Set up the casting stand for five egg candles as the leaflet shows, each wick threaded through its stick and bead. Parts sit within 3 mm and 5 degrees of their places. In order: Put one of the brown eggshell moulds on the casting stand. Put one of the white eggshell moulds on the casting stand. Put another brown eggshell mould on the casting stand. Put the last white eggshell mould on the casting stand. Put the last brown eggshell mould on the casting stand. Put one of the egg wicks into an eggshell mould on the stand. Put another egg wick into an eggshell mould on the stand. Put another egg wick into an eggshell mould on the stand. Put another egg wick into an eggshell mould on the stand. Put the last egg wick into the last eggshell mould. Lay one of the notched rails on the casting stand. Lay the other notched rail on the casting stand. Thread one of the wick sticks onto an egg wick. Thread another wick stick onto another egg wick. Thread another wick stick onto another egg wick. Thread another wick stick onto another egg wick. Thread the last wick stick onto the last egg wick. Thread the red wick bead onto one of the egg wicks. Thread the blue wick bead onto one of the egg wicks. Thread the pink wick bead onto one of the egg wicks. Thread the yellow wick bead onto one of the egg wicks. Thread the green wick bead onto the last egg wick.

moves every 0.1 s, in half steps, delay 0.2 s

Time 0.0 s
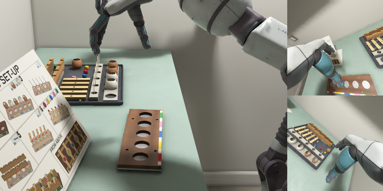C522 R472574670500600500404500473119t521486652i530630654m506630655e585574726 L485569516500600500596500527119t521513652i530370654m506370654e597566466

hold
B501502500
B502506500
B503511500
B505517500
B508523499
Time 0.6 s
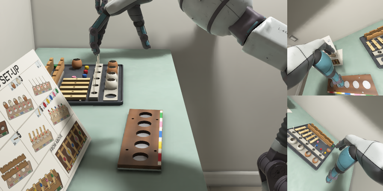C522 R472574668500600499404500473119t521486652i530630654m506630655e585574723 L485569515500600499596500527119t521513652i530370654m506370654e597565463

B509527499
B510531499
B511533500
B511535500
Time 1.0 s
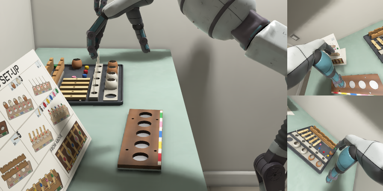C522 R472574654500600499404500473119t521486652i530630654m506630655e585574711 L484569501500600500596500527119t521513652i530370654m506370654e596566451

B511535499
B511535499
B511534499
B511532500
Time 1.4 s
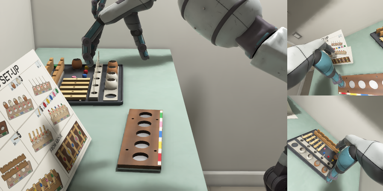C522 R472574640500600500404500473119t521486652i530630654m506630655e584574695 L484569487500600500596500527119t521513652i530370654m506370654e595565435

B510529500
B508525500
B506520499
B505515499
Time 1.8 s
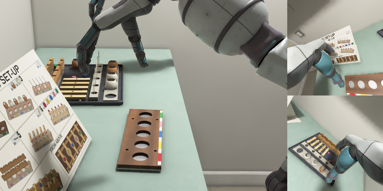C522 R471574626500600500404500473119t521486652i530630654m506630655e584574682 L483570473500600500596500527119t521513652i530370654m506370654e594566422

B503509500
hold
hold
hold
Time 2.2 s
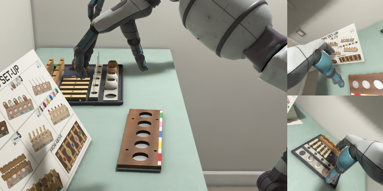C522 R471574622500600500404500473119t521486652i530630654m506630655e584574677 L482570468500600500596500527119t521513652i530370654m506370654e594566417

hold
hold
hold
hold
